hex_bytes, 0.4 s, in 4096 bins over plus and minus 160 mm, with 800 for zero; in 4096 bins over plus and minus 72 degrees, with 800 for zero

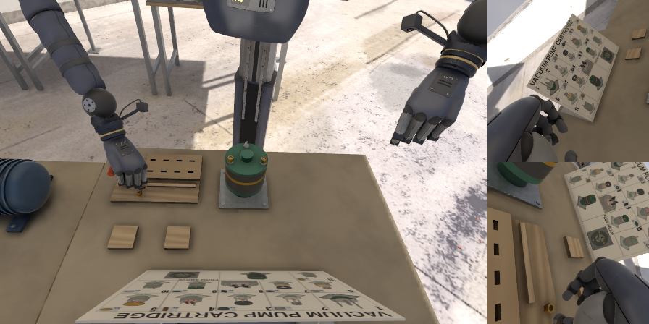R -254 594 430, -12 98 -17, 74 -3 -67, 9, tips 15 29 124, 16 64 125, 7 43 74, -10 40 66, -22 39 59. L 325 340 381, -1 100 -1, 62 1 78, 15, tips 17 -26 106, 17 -68 108, 7 -44 74, -10 -40 66, -21 -39 59. Base. Camera 1490, 5 75 66, 100 -6 0

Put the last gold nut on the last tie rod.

83E8058F4807800820E6F800800800800800800800800800800800800800800800800800800800800800D78800800800800800800800800800800800800800800800800800800
